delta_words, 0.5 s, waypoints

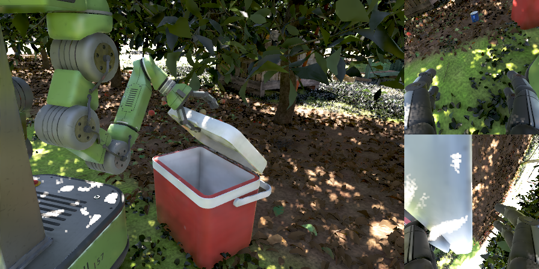R 16 261 903, 78 62 1, 56 -71 42, 87, tips 18 -52 146, 18 51 147, -18 51 147, -18 -52 147. L -718 526 985, 57 58 58, 52 30 -80, 126, tips 18 74 147, 18 -74 147, -18 -74 147, -18 74 147. Camera 741, 1 34 94, 100 -2 0

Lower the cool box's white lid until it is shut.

R left 59 down 67 near 43 tipaway 5 cw 1 tipright 8 open 1t501500500i500500500m500500500r500501500 L right 0 tipaway 0
